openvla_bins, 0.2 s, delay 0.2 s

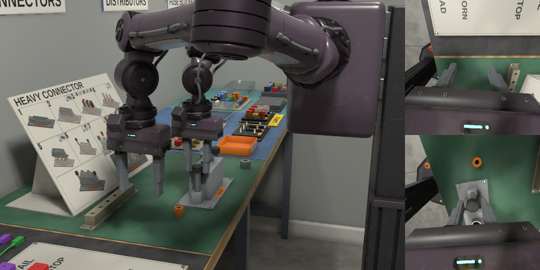R -12 74 1134, 0 96 26, -93 -9 35, 33. L -116 98 914, 1 97 26, -93 -9 37, 63. Base. Camera 464, 0 -97 -26

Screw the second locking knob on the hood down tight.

128 128 128 128 42 104 77 128 128 128 128 128 128 146 128 128 128
